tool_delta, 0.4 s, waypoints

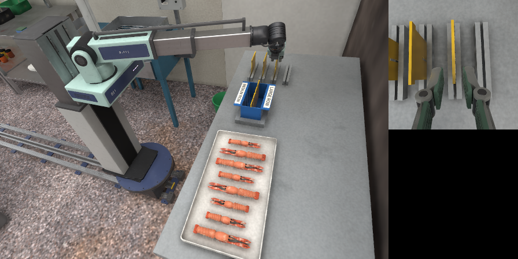R 307 671 1039, 21 82 53, 93 0 -36, 24. Base. Camera 799, -11 73 67, 99 15 0

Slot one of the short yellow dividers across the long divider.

R500500528500500499500 B500500500
